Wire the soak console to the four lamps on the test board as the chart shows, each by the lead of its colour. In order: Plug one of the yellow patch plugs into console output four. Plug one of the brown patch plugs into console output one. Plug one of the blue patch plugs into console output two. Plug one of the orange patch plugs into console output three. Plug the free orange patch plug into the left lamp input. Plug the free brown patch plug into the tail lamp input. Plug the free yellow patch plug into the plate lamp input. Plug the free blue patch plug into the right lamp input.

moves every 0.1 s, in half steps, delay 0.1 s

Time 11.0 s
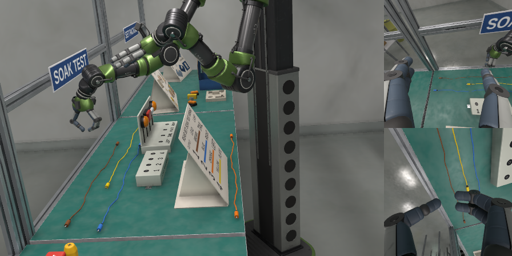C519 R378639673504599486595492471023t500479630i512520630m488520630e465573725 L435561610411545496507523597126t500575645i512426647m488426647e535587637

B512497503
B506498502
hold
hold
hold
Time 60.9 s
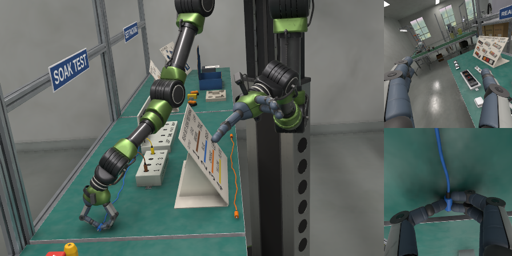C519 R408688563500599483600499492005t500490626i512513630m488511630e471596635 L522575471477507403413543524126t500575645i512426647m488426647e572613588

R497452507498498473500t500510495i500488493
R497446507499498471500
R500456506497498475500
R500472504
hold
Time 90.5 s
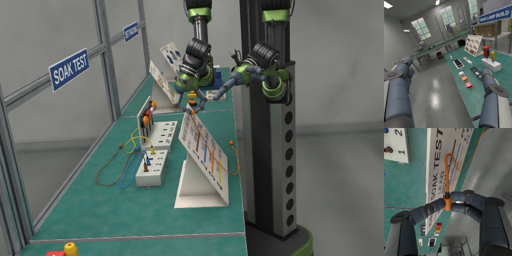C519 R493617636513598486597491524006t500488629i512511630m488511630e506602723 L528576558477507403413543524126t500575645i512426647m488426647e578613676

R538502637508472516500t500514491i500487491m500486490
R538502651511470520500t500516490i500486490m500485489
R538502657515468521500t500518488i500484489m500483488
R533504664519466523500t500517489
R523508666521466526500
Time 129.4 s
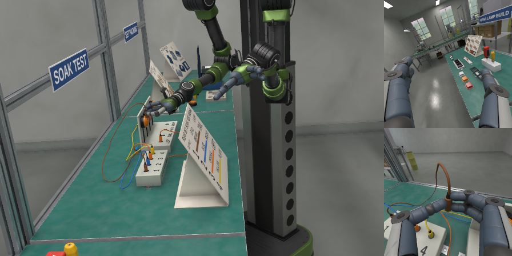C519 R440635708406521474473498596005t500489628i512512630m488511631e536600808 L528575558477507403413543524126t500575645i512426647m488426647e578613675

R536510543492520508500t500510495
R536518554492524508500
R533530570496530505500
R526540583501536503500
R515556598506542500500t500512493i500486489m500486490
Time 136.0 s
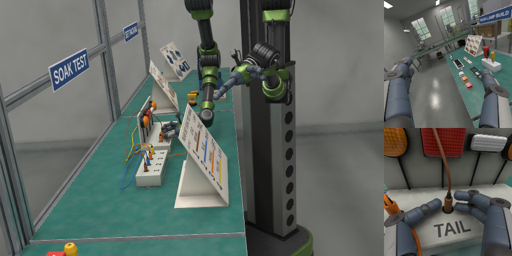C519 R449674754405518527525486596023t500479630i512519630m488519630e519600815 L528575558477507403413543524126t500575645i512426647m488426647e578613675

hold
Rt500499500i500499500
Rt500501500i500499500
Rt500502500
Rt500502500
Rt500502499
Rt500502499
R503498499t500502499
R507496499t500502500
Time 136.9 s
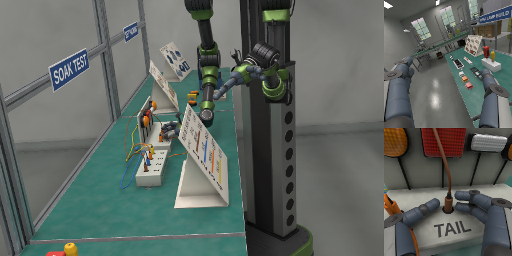C519 R449674754405518527525486596024t500478629i512519630m488520631e518600815 L528575558477507403413543524126t500575645i512426647m488426647e578613675

R515494495499500502500t500502500
R526492494
R535488489
R546482484t500499500
R540462478497502507500t500499500
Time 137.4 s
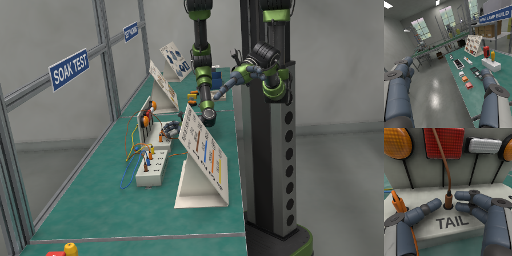C519 R452673753405517527524486596022t500480629i512519630m488519631e504600816 L529575558477507403413543524126t500575645i512426647m488426647e578613675

R517424466491504520500
R487388458486504533500
R463366458485502541500
R449360467488496545500
R442368478491490542500
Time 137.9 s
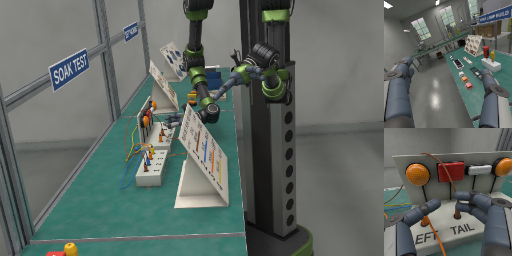C519 R453654745404503528527499596023t500479629i512519630m488519631e504600816 L528575558477507403413543524126t500575645i512426647m488426647e578613675

R441382486496486535500
R446398490502484527500
R450414494507484518500
R456428497516484509500
R460444498523484497500
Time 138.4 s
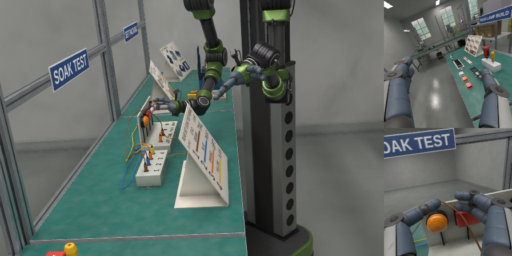C519 R441630741403483519518506598023t500479629i512519630m488519631e536597814 L528575558477507403413543524126t500575645i512426647m488426647e578613675

R466456499530486485500
R470466500534488475500
R476474501536492467500
R480480500537494464500
R484484497537496464500e530492476
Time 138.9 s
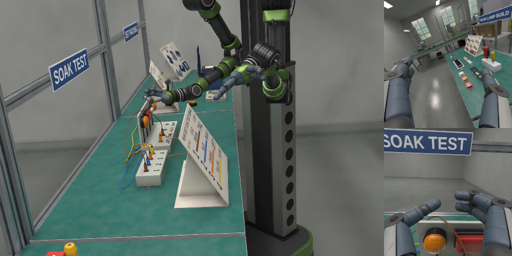C519 R434622741400494508509482598023t500479629i512519630m488519631e555593803 L529575558477507403413543524126t500575645i512426647m488426647e578613675

R482488497537498464500
R478494501537504464500
R473496508537508464500
R469498513537510464500
R465500516537512464500
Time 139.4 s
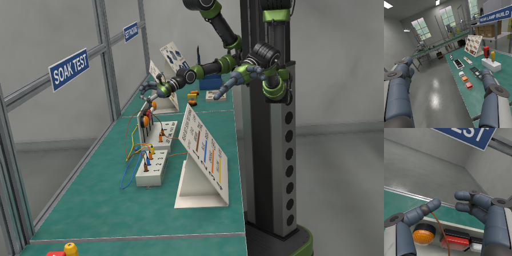C519 R430620740402515509501458591023t500479629i512519630m488519631e555595800 L529575558477507403413543524126t500575645i512426647m488426647e578613675

R460502518537514464500
R455504524537516464500
R447510532538516462500
R441516542539516458500
R434526559539512454500
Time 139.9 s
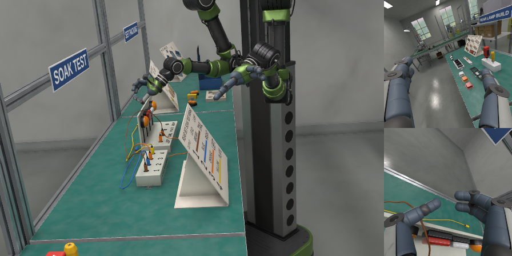C519 R420622745411537527494433574023t500479629i512519630m488519631e539607785 L528575558477507403413543524126t500575645i512426647m488426647e578613675

R431536575539508449500
R434548594533502447500
R439560609529496447500
R447572621524490447500
R457582627519484449500
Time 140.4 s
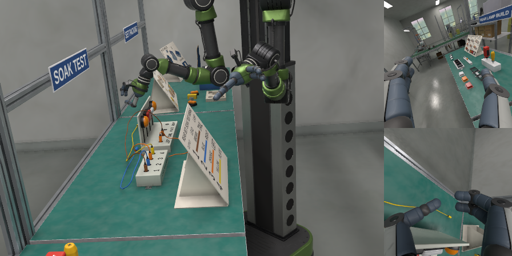C519 R407630761427555541473422557023t500479629i512519630m488519631e521613772 L528576558477507403413543524126t500575645i512426647m488426647e578613675

R466588631514480452500
R477592631510478455500
R487592629507478457500
R495590626504476458500
R503588623501476461500
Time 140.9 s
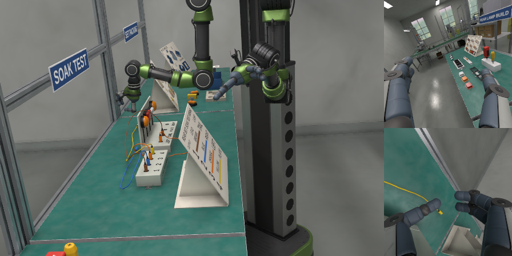C519 R399651790445575538437433541023t500479629i512519630m488519631e502613769 L528575558477507403413543524126t500575645i512426647m488426647e578613675

R510588621500474463500
R519588621498472464500
R524584619496472464500
R529578612495472465500
R530566599494474469500
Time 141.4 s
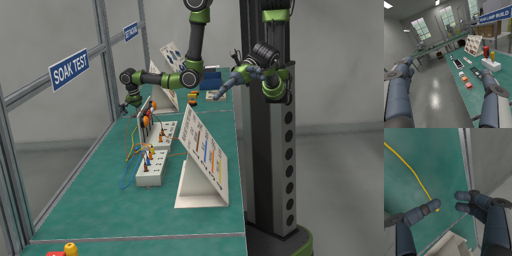C519 R402669813459587528417452528023t500479629i512519630m488519631e491612774 L528575558477507403413543524126t500575645i512426647m488426647e578613675

R529552581495478476500
R523536558496484483500
R515520532498492490500
hold
R503500503501500498500
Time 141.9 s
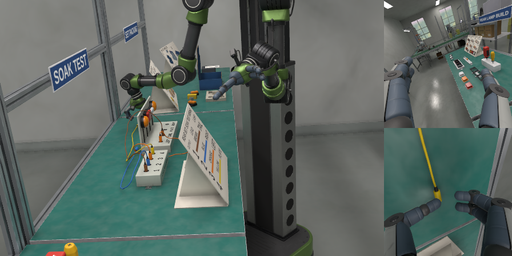C519 R407680829471594520407468516023t500479629i512519630m488519631e482609782 L528575558477507403413543524126t500575645i512426647m488426647e578613675

hold
hold
hold
R503490499e500494500 L504492502e501494498
R503478499e500480500 L504478502e501480498
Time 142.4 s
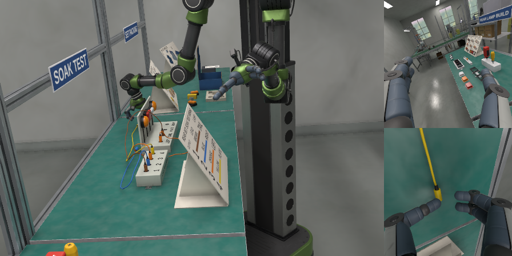C519 R407680829472594520407468516023t500479629i512519630m488519631e482609782 L528575558477507403413543524126t500575645i512426647m488426647e578613675

R502464501e500466500 L504464500e501466498
R502462501e498462499 L503462499e500462500
R502472501e497472501 L503474499e500472500
L502488501
hold
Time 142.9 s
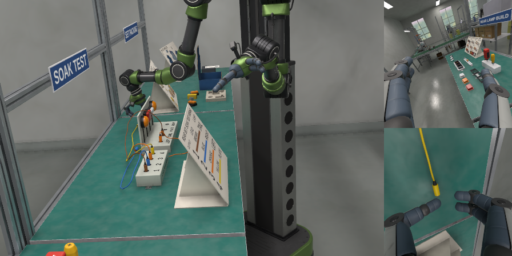C519 R407674829472594520407468516023t500479629i512519630m488519631e482603782 L528569558477507403413543524126t500575645i512426647m488426647e578607675

hold
hold
B501496499
B502490498
B502487498
B501491499
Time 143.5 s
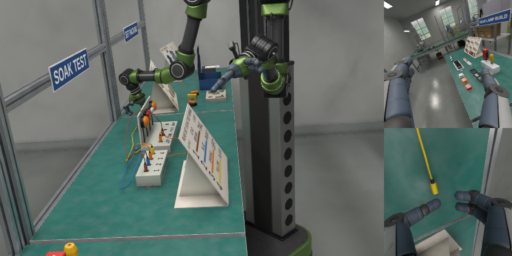C519 R405673832471594520407468516023t500479629i512519630m488519631e480603784 L525570560476507403413543524126t500575645i512426647m488426647e575607677

hold
hold
hold
hold
hold
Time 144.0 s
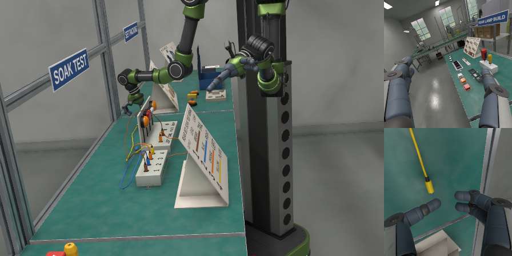C519 R404674832472594520407468517023t500479629i512519630m488519631e479603785 L525569561476507403413543524126t500575645i512426647m488426647e575607678

hold
hold
hold
hold
hold
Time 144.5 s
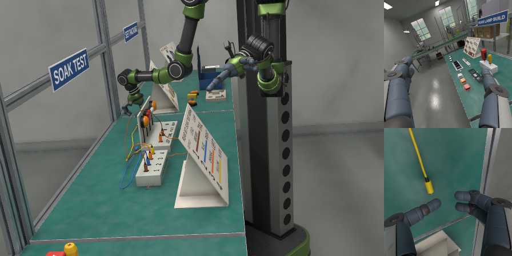C519 R404674833472594520407468517023t500479629i512519630m488519631e479603785 L524569561476507403413543524126t500575645i512426647m488426647e575607678

R515514491498500488500
R521534485497500477500
R528548479496498468500
R528552479497498466500
R521550485496498464500
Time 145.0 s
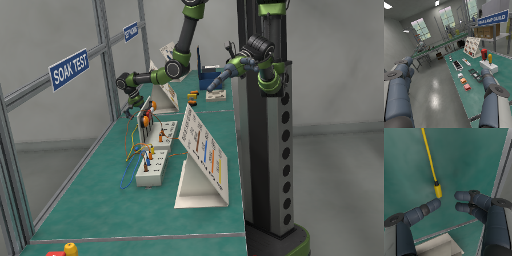C519 R408681830486597518403483516023t500479629i512519630m488519631e474601786 L524569561476507403413543524126t500575645i512426647m488426647e575607678

R512546492498500464500
R505534498498500473500
R504524500
R503514499
hold
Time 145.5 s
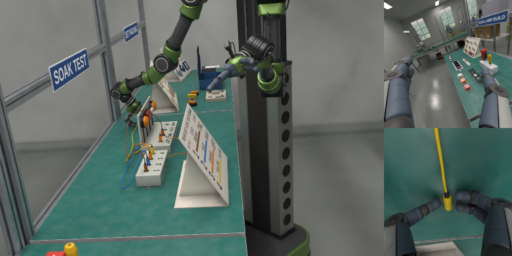C519 R410688829503598517401500516023t500479629i512519630m488519631e461594790 L524569561476507403413543524126t500575645i512426647m488426647e575607678

hold
hold
hold
Rt500504501i500497501m500496500
Ri500496501m500495500
Rt500504500i500496501m500495500
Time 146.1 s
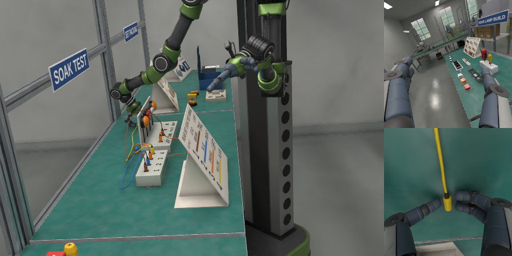C519 R410688829503598517401500516018t500482629i512517630m488517631e461594791 L524569561476507403413543524126t500575645i512426647m488426647e575607678

Rt500505500i500496500m500495500
Rt500505500i500495500m500495500
Rm500495500
R502502501t500499501i500496501m500500499
Rt500507496i500496498m500495497
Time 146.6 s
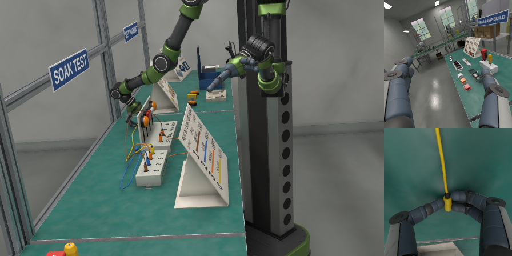C519 R410688829503598517401500516009t500486629i512513630m488512631e461594791 L524569561476507403413543524126t500575645i512426647m488426647e575607678

Rt500515489i500490494m500489493
Rt500520484i500486491m500484491
R503500499499500502500t500518486
R503494499501500507500t500516489i500486492m500484491
R501484498503500514500t500515491
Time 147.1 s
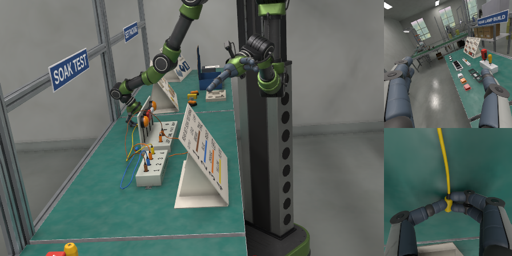C519 R410688829502598517401499516004t500490625i512512629m488511630e462595790 L524569561476507403413543524126t500575645i512426647m488426647e575607678

R500468496504500526500t500512494i500487493m500486492
R500456494506500533500t500509496i500489494m500488493
R501450492506500537500
R501450492506500537500t500512493i500488492m500487491
R500464494505500528500i500488493m500487492
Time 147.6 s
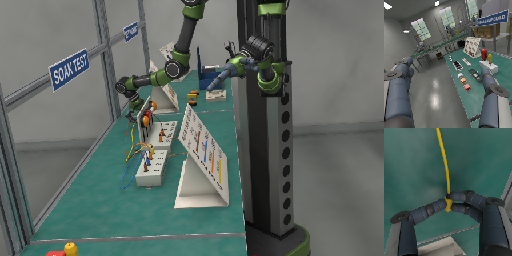C519 R409681828483596520403480516005t500489627i512512630m488511631e475602785 L524569561476507403413543524126t500575645i512426647m488426647e575607678

R501480498t500511494
Rt500510495i500489494m500488493
Rm500488492
Ri500489493
hold
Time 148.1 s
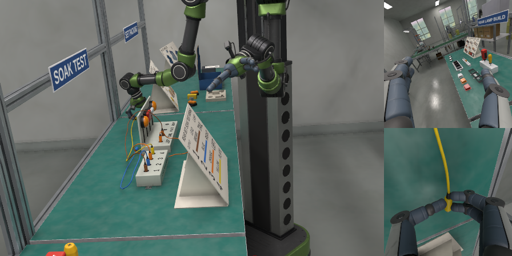C519 R408678827474594522406470515005t500489627i512512630m488511631e483604781 L524569561476507403413543524126t500575645i512426647m488426647e575607678

R501494487499502502500
R495488465498504506500
R487480434495508513500
R478470402490512518500
R474462381489514521500
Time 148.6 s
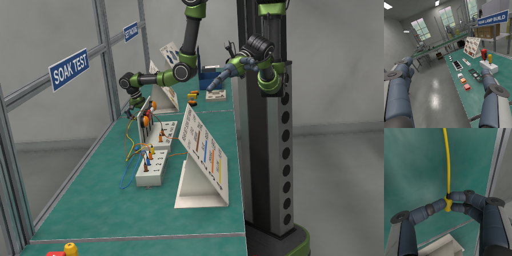C519 R406675818470593521408466520005t500489627i512512630m488511631e486605778 L524569561476507403413543524126t500575645i512426647m488426647e575607678

R477456369486516522500i500488492m500487491
R480454368486516522500t500513493i500486491m500486490
R482450367484514522500t500514491i500485490m500484489
R484448367483512519500t500515490i500484489m500483488
R487448371482512516500
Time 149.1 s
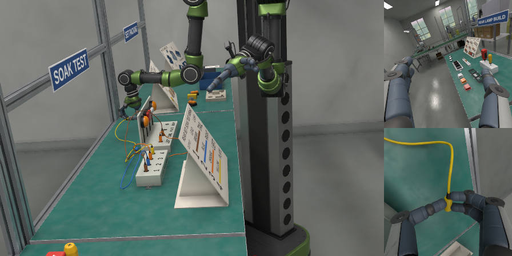C519 R401666790458589516417455533005t500490627i512512630m488511630e495607772 L524569561476507403413543524126t500575645i512426647m488426647e575607678

R487444371482510516500t500515491
R489442367480510516500
R489438361479508515500
R491436355477508514500
R494438361477508512500
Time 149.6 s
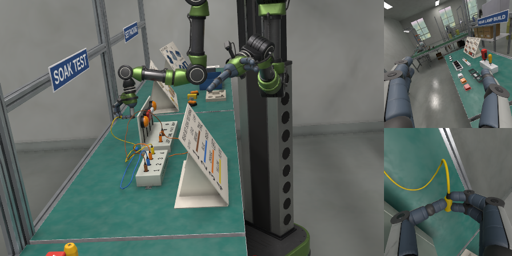C519 R399653761449586508425452546004t500490627i512512630m488511630e499607770 L524569561476507403413543524126t500575645i512426647m488426647e575607678

R499446374480506511500t500514492
R501454390482504507500
R504460402484504508500
R511464401484504508500t500513493i500485489m500484488
R519464389481504509500t500511495i500486490m500485489
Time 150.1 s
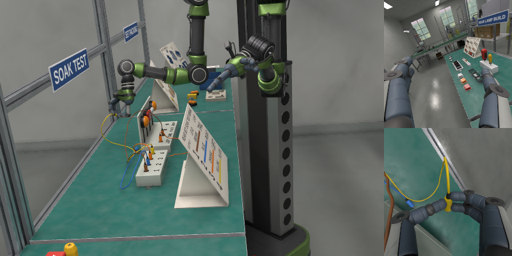C519 R399644739445583501430453554005t500490627i512512630m488511630e499607769 L524569561476507403413543524126t500575645i512426647m488426647e575607678

R534466373478504510500t500508497i500488492m500487491
R549470362475504509500t500509496i500488491
R570478360474504511500t500512493i500486490m500485489
R590490369472502510500t500514491i500485489m500484488
R612502384472502510500t500515491i500484489m500483488
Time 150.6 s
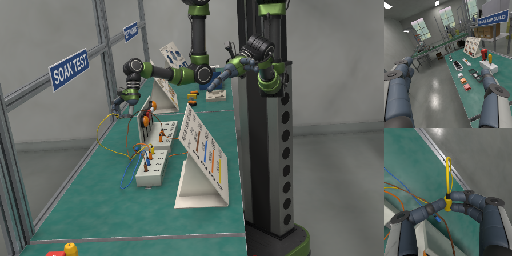C519 R410638708438578489436458564005t500489627i512512630m488511630e504608770 L524569561476507403413543524126t500575645i512426647m488426647e575607678

R630512407472502510500m500483487
R645522435472502510500i500484488
R656532464471500512500
R658540495473498513500
R653544528473498513500
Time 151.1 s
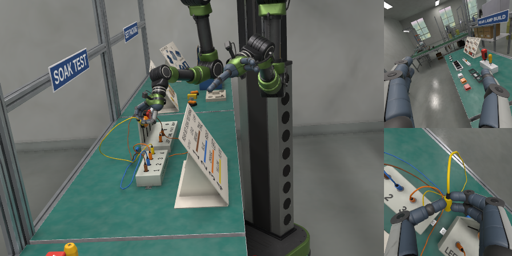C519 R439643694432570476440467573005t500489627i512512630m488511630e519605789 L525569561476507403413543524126t500575645i512426647m488426647e575607678

R637546556474496515500
R618544580473496517500
R598540598474496520500
R579536611476496520500
R564530620475494522500t500511495i500486490m500485489
